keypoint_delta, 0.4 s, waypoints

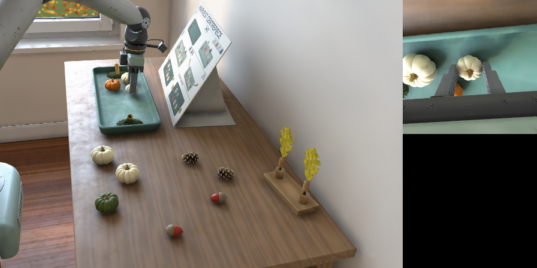R -193 597 1257, -10 99 -3, 26 0 -97, 39. Camera 635, 3 52 85, 100 -6 0

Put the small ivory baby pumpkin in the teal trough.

R500511500497500510502500491
